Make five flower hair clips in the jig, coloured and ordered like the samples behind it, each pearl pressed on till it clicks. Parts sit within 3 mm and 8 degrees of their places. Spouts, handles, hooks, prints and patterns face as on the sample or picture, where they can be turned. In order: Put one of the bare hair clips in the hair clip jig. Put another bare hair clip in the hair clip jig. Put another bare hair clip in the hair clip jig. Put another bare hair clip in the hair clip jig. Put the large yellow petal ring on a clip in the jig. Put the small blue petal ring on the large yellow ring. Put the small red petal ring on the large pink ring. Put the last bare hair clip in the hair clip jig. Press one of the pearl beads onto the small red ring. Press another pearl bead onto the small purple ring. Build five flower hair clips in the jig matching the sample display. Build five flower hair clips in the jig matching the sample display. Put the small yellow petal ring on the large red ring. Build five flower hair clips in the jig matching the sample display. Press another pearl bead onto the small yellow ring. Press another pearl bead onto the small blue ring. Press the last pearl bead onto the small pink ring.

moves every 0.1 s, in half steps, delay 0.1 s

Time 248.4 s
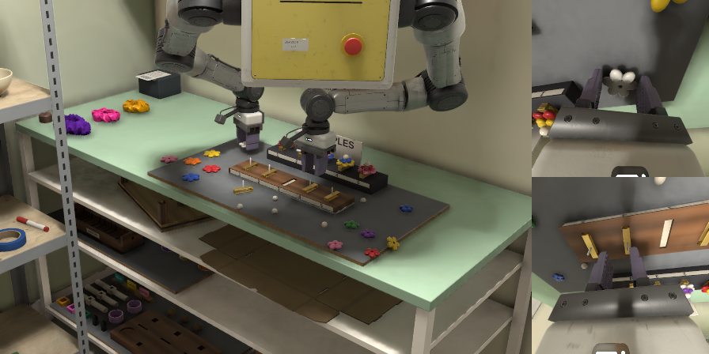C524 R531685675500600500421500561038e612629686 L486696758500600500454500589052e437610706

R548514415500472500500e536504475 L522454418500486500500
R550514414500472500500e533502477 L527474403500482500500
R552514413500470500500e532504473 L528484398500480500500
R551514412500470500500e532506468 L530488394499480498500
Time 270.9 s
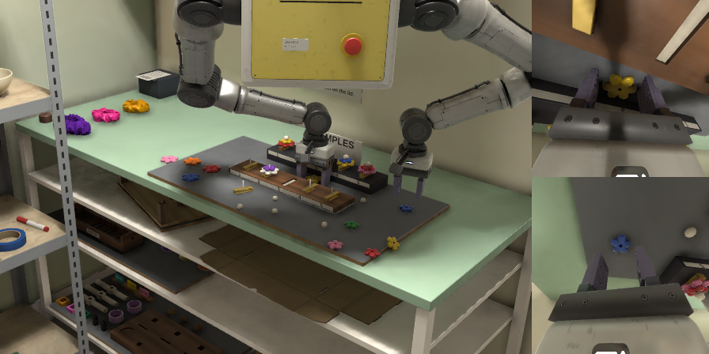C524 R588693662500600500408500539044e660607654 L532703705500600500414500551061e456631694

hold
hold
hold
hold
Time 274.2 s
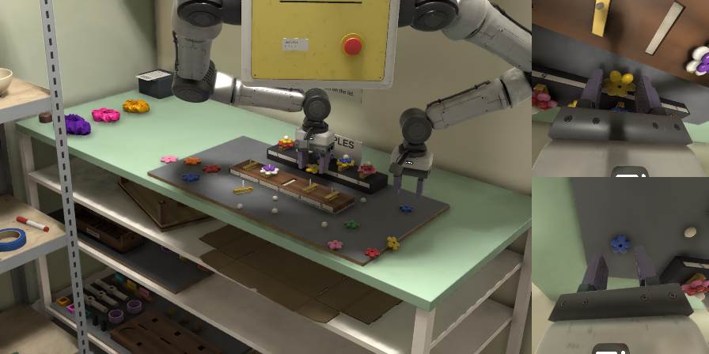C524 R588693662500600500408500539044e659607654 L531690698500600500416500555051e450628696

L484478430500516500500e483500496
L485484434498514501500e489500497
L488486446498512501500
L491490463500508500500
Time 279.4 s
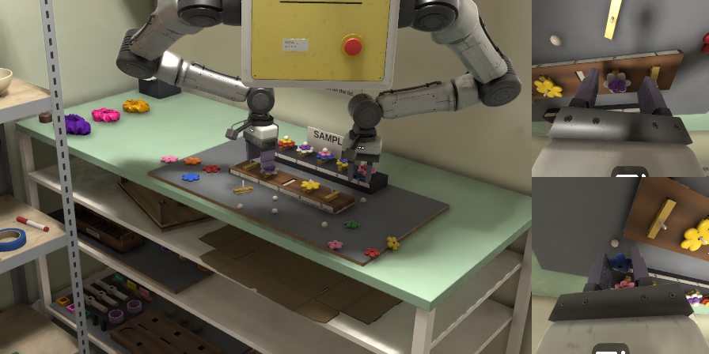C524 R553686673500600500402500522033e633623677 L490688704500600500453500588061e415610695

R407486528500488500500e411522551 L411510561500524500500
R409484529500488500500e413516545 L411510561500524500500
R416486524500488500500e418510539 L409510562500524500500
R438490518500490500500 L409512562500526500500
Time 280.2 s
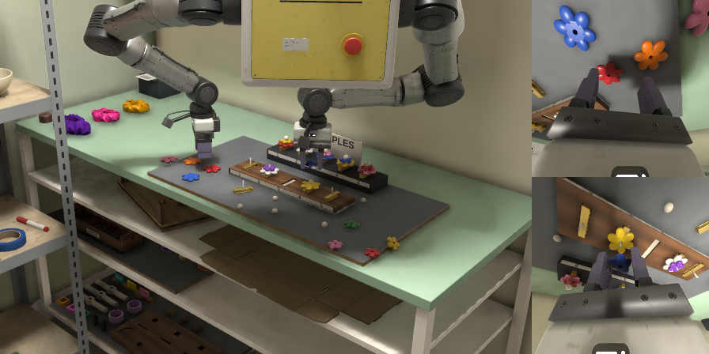C524 R528682680500600500401500511033e608627690 L450693731501600499488501599061e401595691

L409510562501526502500
L414510559500524500500
L417510556500522500500
L439508543500518500500
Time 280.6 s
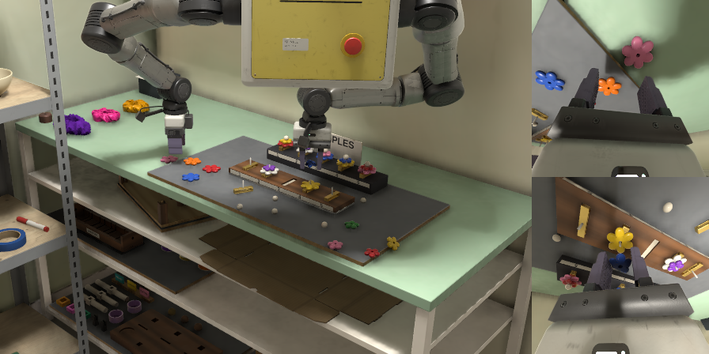C524 R528682680500600500401500511033e608627690 L430695744500600499506501600061e400596690

R500500500 L462504526501512502500
L481502512
L493502504
hold
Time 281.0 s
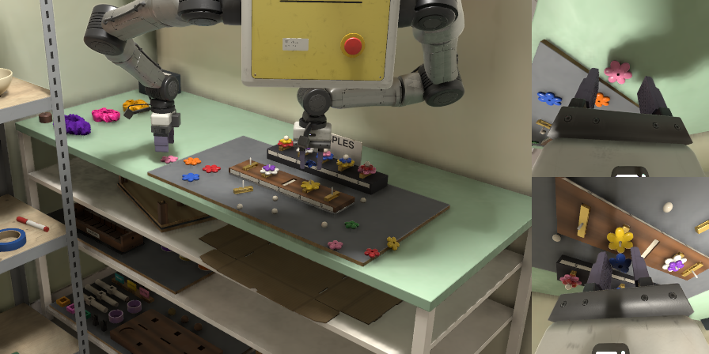C524 R528682680500600500401500511033e608627690 L425696748500600500511500599061e401596691

hold
hold
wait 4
R500512500 L497510499500502500500
R501526502 L496522498500504500500
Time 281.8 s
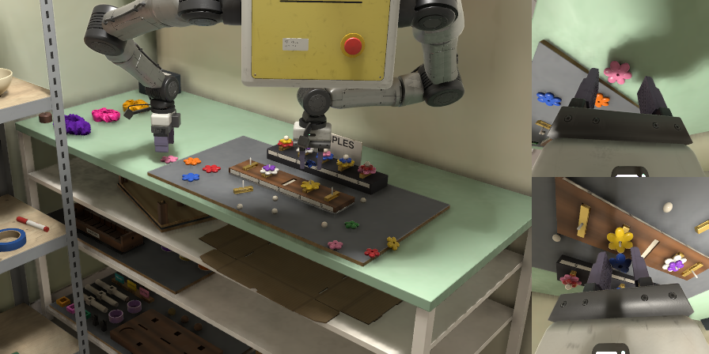C524 R528682681500600500401500511033e608627689 L425696748500600500511500599061e402597691

R502536499 L498534497
R502540499 L502536499
R500534500 L502528499e516514507
R500524500 L500518500e510508505
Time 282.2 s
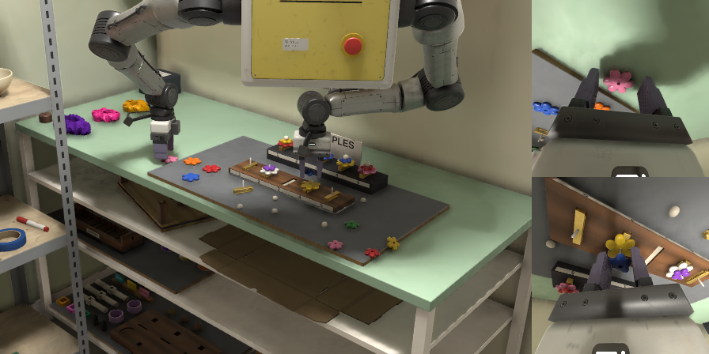C524 R528690680500600500401500511033e608630687 L424703748500600500513500599061e405601692

R498516501 L499512503e507508500
R500512500 L498510501e506506501
R500508500 L500506500
L500504500
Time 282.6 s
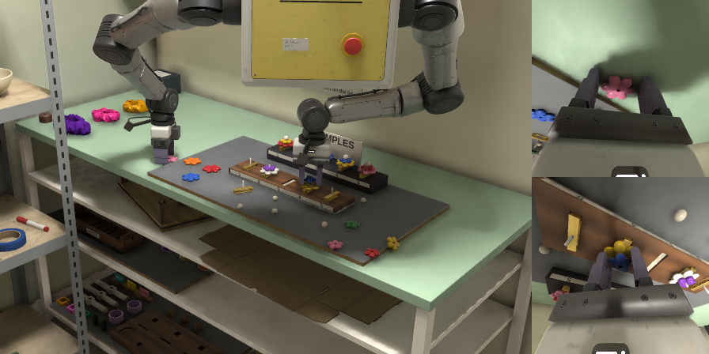C524 R528693680500600500401500511033e608631686 L424706748500600500513500599061e406603692

hold
R500500500
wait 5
R500500500500500500512 L500500500500500500490
hold
hold
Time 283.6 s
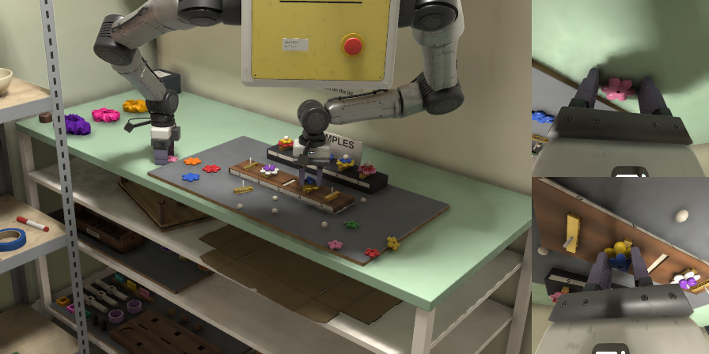C524 R528694681500600500401500511033e608631686 L424706748500600500513500599061e406603692

hold
hold
L500502500
hold
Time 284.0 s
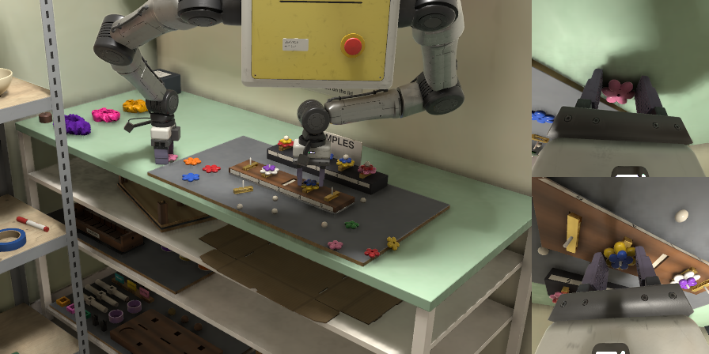C524 R528694681500600500401500511045e608631686 L424706748500600500513500599051e406603692

hold
hold
R500498500 L500498500
R502486496 L502484499
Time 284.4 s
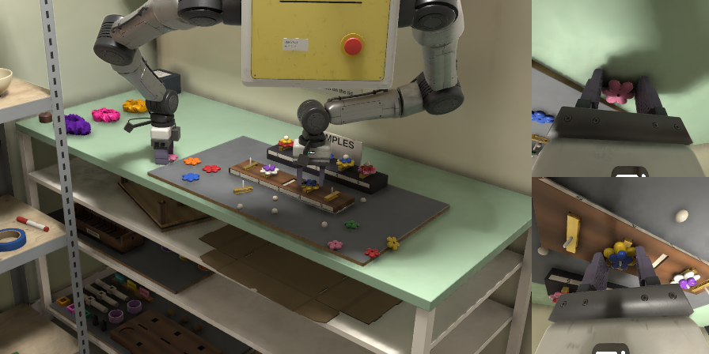C524 R528694681500600500401500511045e608631686 L424706748500600500513500599051e406603692

R506476487 L505464497
R516478457500506500500e520500490 L519440486500496500500
R529486425500510500500e528512473 L539430471499490498500
R536494407500512500500e533522458 L561446455499484498500
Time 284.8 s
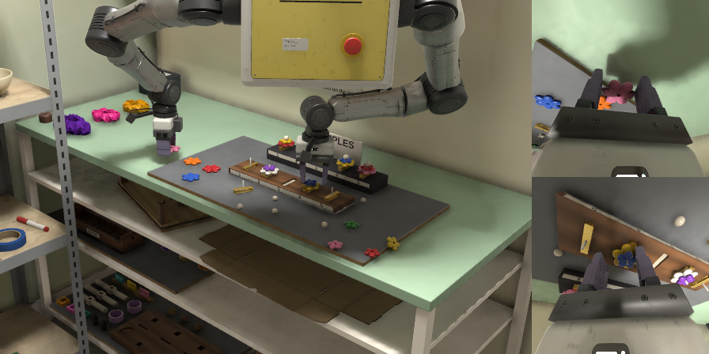C524 R531689672500600500401500514045e612631683 L429695745500600500509500600051e400595690

R539498405500512500500e533524451 L580470443500480500500
R539500405500512500500e531524448 L588486438500480500500
R538500403500514500500e530524443 L590492437500480500500
R537500404499514498500e528522440 L587496436499478498500
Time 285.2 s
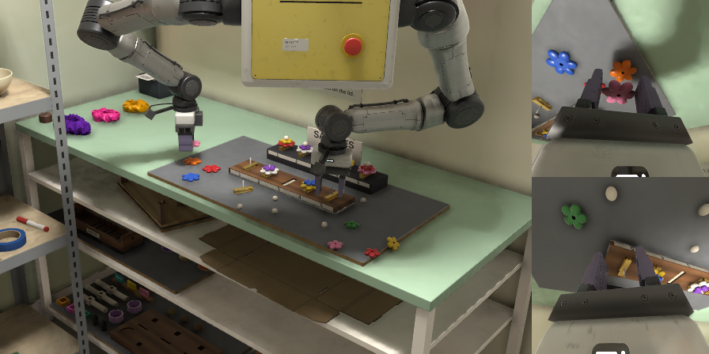C524 R540689650500600500403500524045e619637672 L447690731500600500494500600051e398593690

R537502404499512498500e527520438 L588496438499478498500
R539502405500512500500e529518437 L588494438500478500500
R539500405500512500500e530516434 L588494438500478500500
R538500403500512500500e529512433 L587496439499478498500
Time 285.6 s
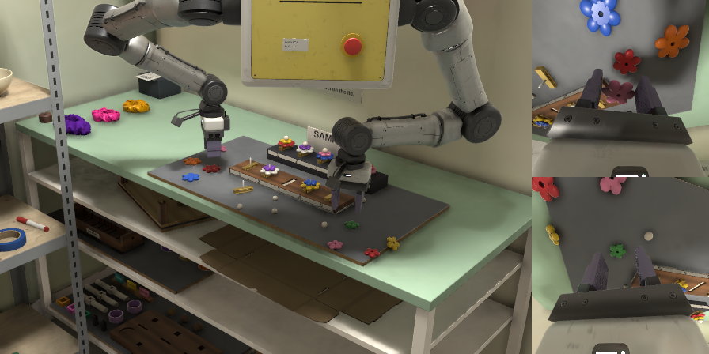C524 R548689629500600500406500533045e625641658 L466689718500600501478499597051e403598692

R537500404500512500500e526508432 L586496437497478499500
R534500408500512500500e524506433 L587494436498478501500
R534504415500512500500e529502425 L588494438500478500500
R523514443e527498434 L588496438500480500500
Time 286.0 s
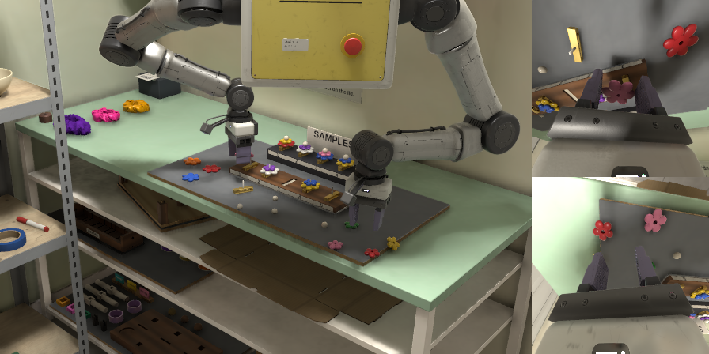C524 R556689609500600500409500542045e631642642 L486687704500600500462500592051e412606695

R512520474499504498500e516496462 L588496438500480500500
R503516493 L588494440499478498500
R500508500 L585494440499478498500
L586494437500480500500
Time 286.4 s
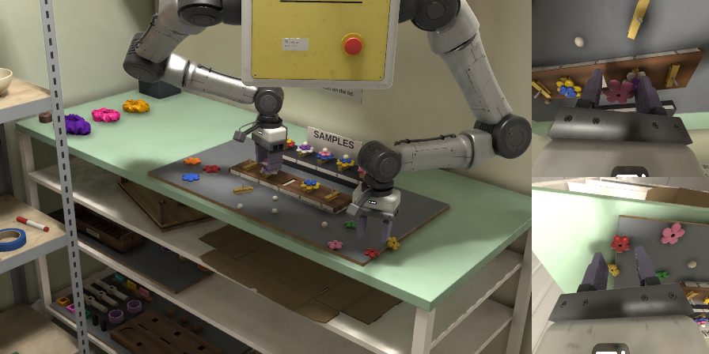C524 R558693606500600500410500544045e633642637 L505686690500600500448501585051e427617696

L587494436500478500500
L588494438500478500500e586548494
L587496439500480500500e591544490
L585494440500480500500
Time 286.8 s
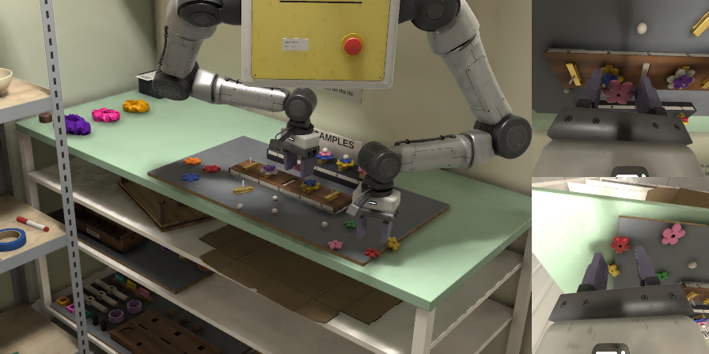C524 R558693605500600500410500544045e633642637 L525685676500600500434500576051e446628695

L579494441500480500500
L559496458500486500500
L536498475500492500500
L517500489500496500500
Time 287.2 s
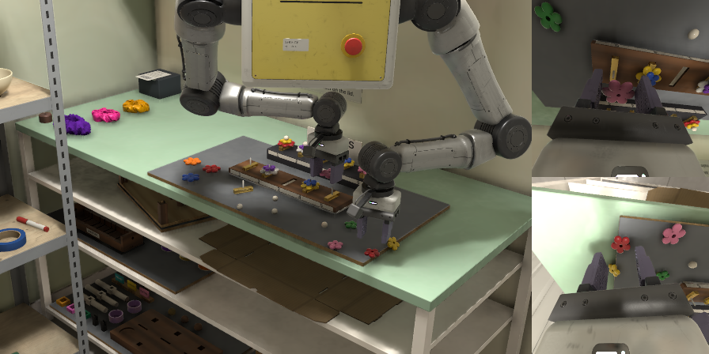C524 R558693605501600500410501544045e633642637 L538684667500600500426500568051e460635690

L506500494
hold
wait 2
L500500500500498500500
hold
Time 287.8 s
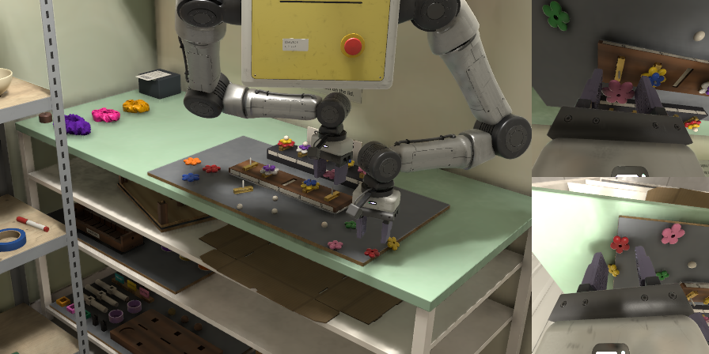C524 R558693605500600500410500544045e633642637 L539684666500600500426500567051e460636690

hold
hold
R500512500 L500512500
R502524499500498500500 L500526500
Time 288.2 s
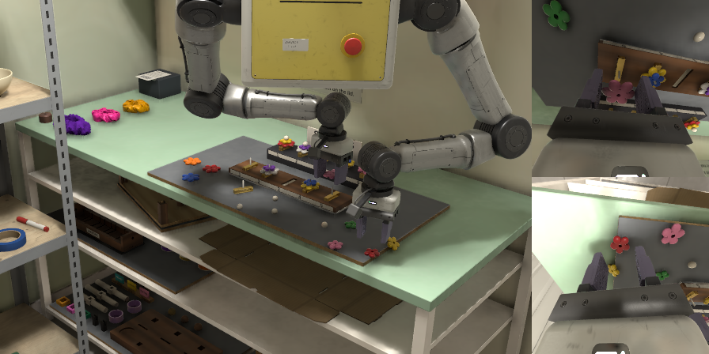C524 R558694606501600500410500544045e633642637 L539685666500600500425500567051e460636689

R502532499 L500534500
R501536502 L500534500
R501530502 L500530500
R500520500 L500524500e502500499
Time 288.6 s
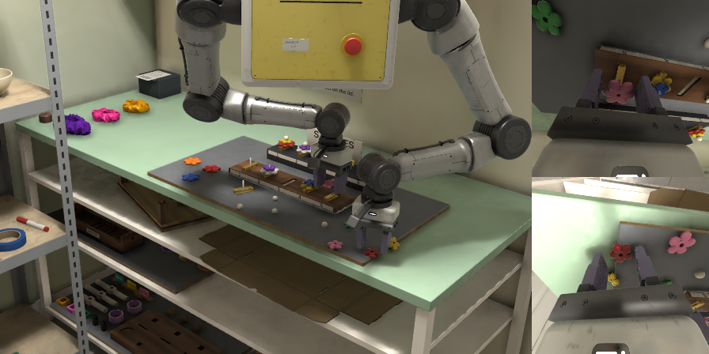C524 R558701606500600500410500543045e632642637 L539692666500600500425500567051e460638687

R499512498 L500520500
R500508500 L501514502
R500506500e500500507 L500510500
Re500500507
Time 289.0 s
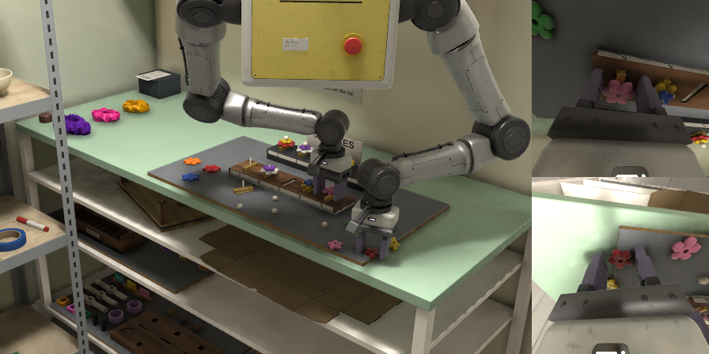C524 R558703605500600500410500543045e632642637 L539696666500600500425500567051e461638687

R500502500
L500500500
R500500500
hold
hold
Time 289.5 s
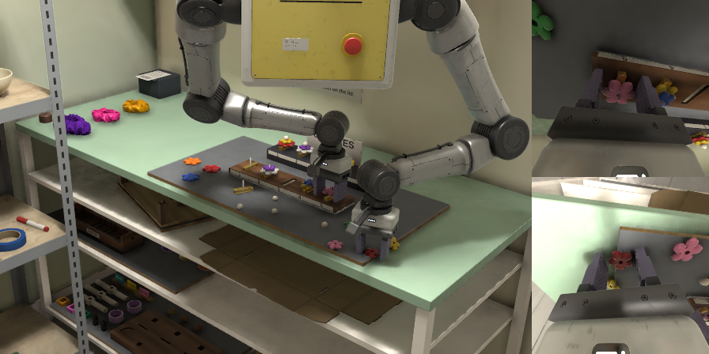C524 R558703605500600500410500543045e632642637 L539696666500600500425500567051e461638687

hold
hold
R500500500500500500490 L500500500500500500510
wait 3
R500502500
hold
R500502500500500500497
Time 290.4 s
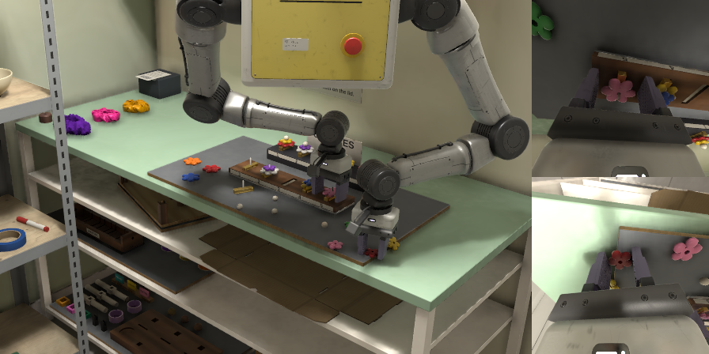C524 R558703606500600500410500543035e632642637 L539696666500600500425500567061e461638687

R500502500
hold
R500496500 L500496500
R500482500 L498482501
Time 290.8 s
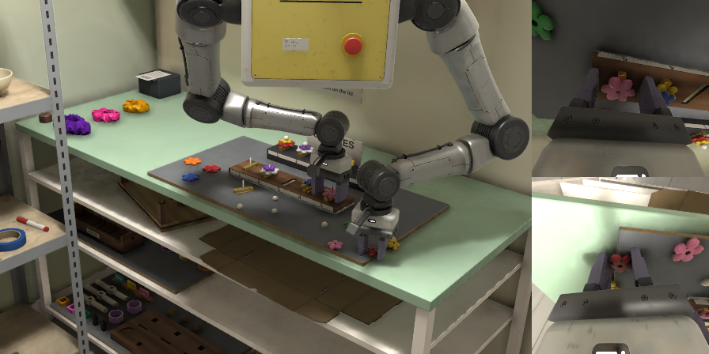C524 R558703606500600500410500543032e632642637 L539696666500600500425500567061e461638687

R499466506 L493470504500502500500
R494448525500504500500e507494515 L465468515500510500500
R488440548500508500500e504494528 L430474527500518500460
R478452575500510500500e497496537 L406486538500522500500
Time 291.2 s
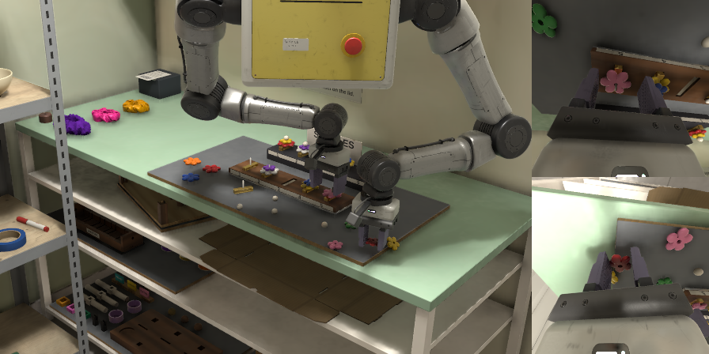C524 R558694609500600500411500545032e633641640 L534690668500600500429500570061e453634691

R473470592500512500500e493496545 L398496540500522500500
R473480597500512500500e489496550 L400500539500524500500
R473484597500512500500e485494552 L400502539500524500500
R474486599500514500500e485492552 L400502539500524500500
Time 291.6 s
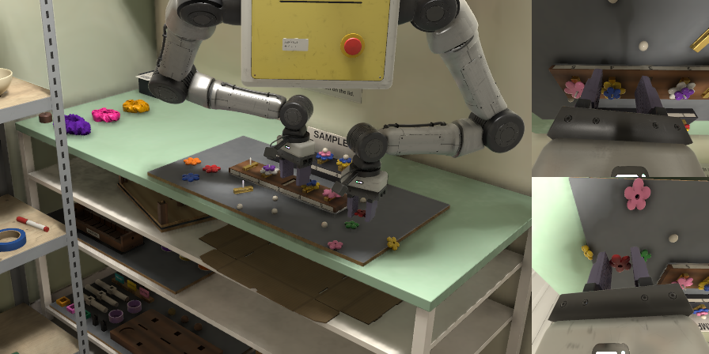C524 R552688629500600499415500552032e631640650 L512689677501600500443500582043e431623694

R474486599500514500500e484492550 L400500539500524500500
R476486598502514499500e481492549 L401500538498522501500
R473486597502514499500e480492548 L409504536498520501500
R474486594500512500500e479490546 L441514523500514500500
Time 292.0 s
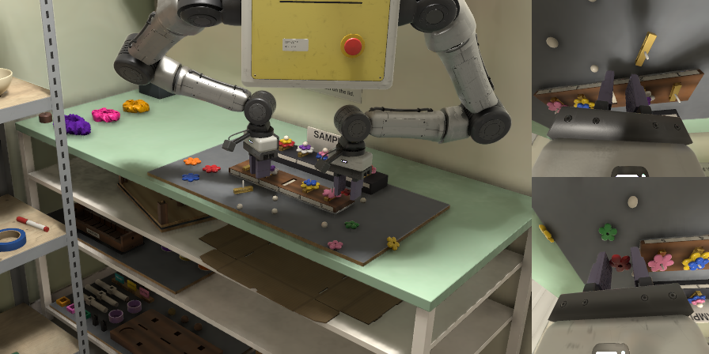C524 R546685650500600500421500561032e626638661 L489689685500600499458501591021e412611692

R477488588500512500500e482490542 L475522509
R485490563500508500500e484492531 L496518500501502502500
R491494539501504502500e493494519 L498508501
R495498518501502502500
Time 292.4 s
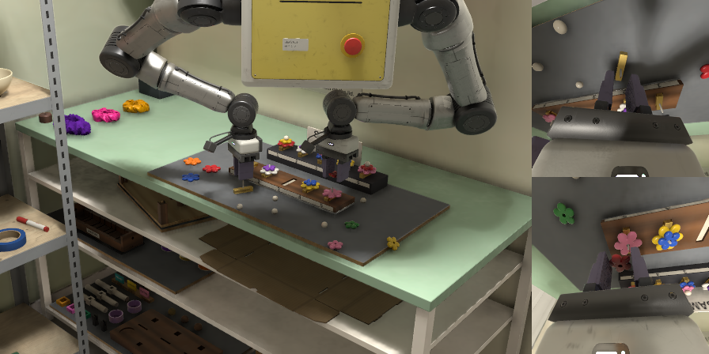C524 R542682667500600499426500567032e623636668 L484693687500600500463500593021e411610691

R497500507
R499500503
hold
hold
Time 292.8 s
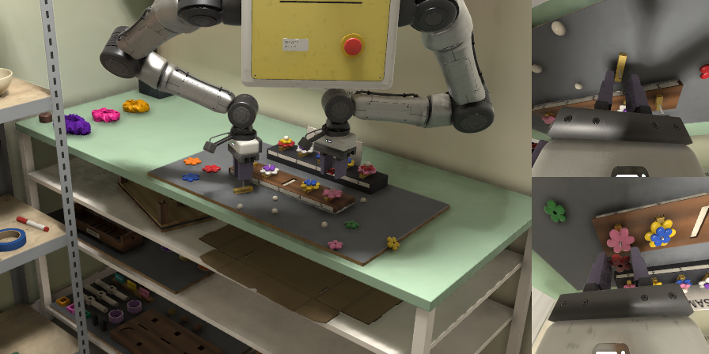C524 R541682669500600500426500567032e623636669 L484693687500600500462500593021e410610691

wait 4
R500512500 L500518500
R500524500 L502534499
R500536500 L501536497
R500540500500502500500 L501530497
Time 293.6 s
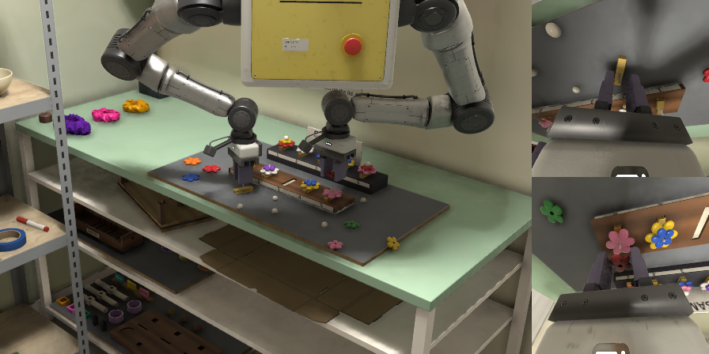C524 R541685669500600500426500567032e623637667 L484697687500600500462500593021e412613690

R499534498 L498522501
R499524498 L498516501
R500516500 L500508500
R500512500
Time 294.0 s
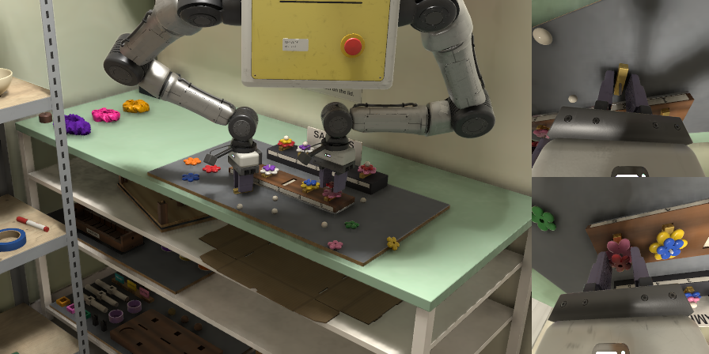C524 R541692669500600500427500568032e622638665 L484702687500600500462500593021e413615689

R500508500
R500504500 L500502500
hold
hold
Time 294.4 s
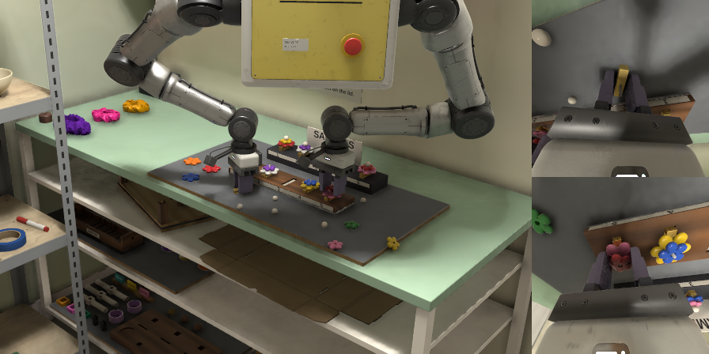C524 R541694669500600500427500568032e622639665 L484702687500600500462500593021e413615689

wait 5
R500500500500500500512 L500500500500500500478
hold
hold
hold
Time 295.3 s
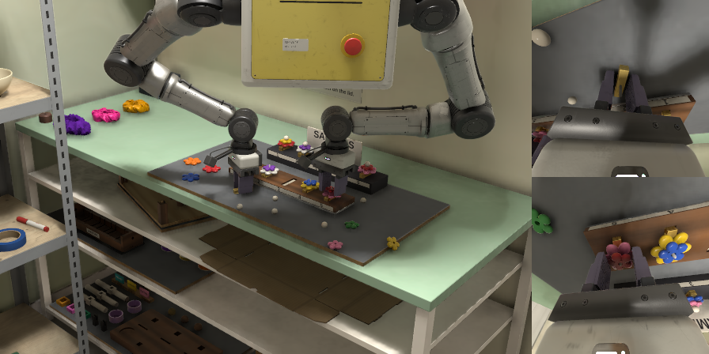C524 R541694669500600500427500568045e622639665 L484702687500600500462500593020e413615689

hold
hold
hold
hold
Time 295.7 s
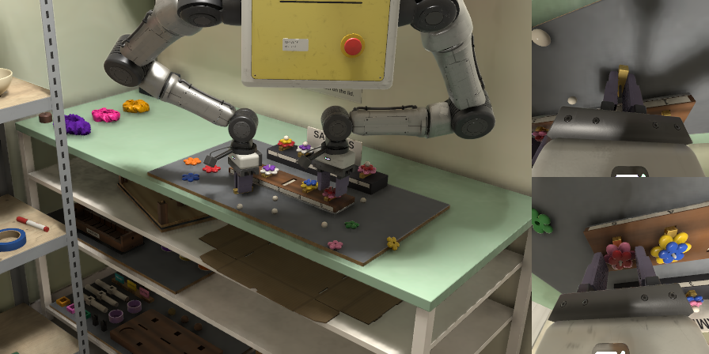C524 R541694669500600500427500568044e622639665 L484702687500600500462500593011e413615689

R499494498e500496507 L501490502
R500484496 L503474501500498500500
R494480480 L517456504500492500500
R488486451 L542442507499482498500e517488523
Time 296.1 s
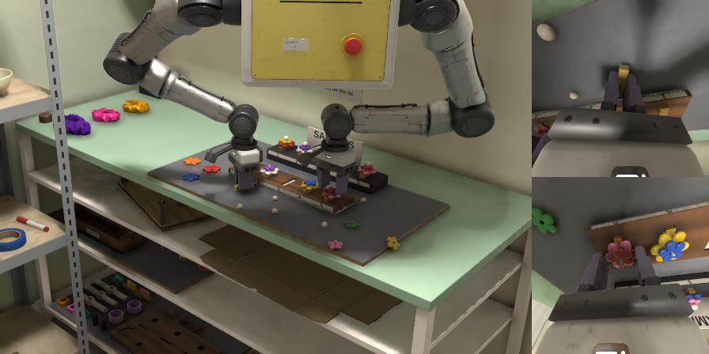C524 R540691667500600500427500568044e622638666 L485697688500600500460500592011e413613690

R483496428500498500479 L565444509499474498500
R480504416e477528467 L581460513500468500500
R479508414e475528464 L587474511500466500500
R481510417e476526461 L588480513500464500500
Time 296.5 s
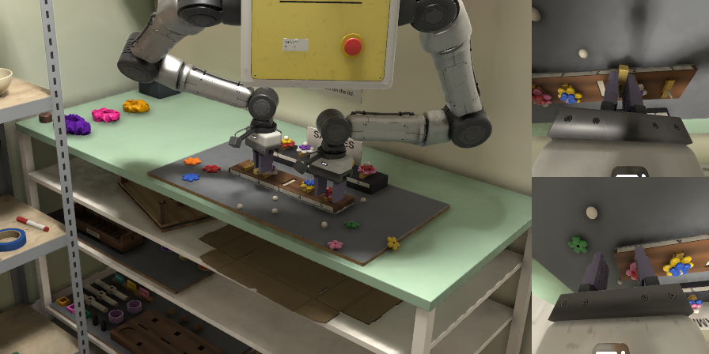C524 R536691649500600500426500567034e618644658 L502687690500600500440500580011e424616696

R485508434 L574482513500468500500
R491504459 L553488509500478500500
R493502478 L529494505500488500500
R496502490 L513496501
